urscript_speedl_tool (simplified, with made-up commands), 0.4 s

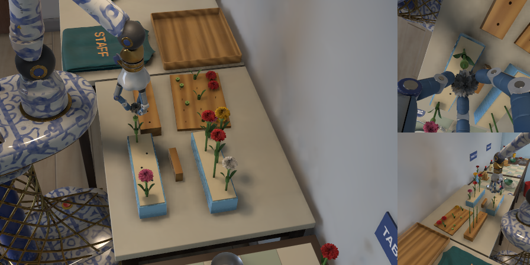R -144 998 1071, 0 100 0, 99 0 14, 35, tips 0 -22 147, 24 13 146, -24 12 146. Base. Camera 1225, 3 72 70, 100 -4 0

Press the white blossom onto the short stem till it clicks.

speedl(in_tool([0.003, -0.002, 0.008, 0.00, 0.00, 0.00]), a=5)
rq_move(219)
set_thumb([0.000, 0.000, 0.000])
set_index([0.000, 0.000, 0.000])
set_middle([0.000, 0.000, 0.000])
set_base([0.000, 0.000, 0.000])
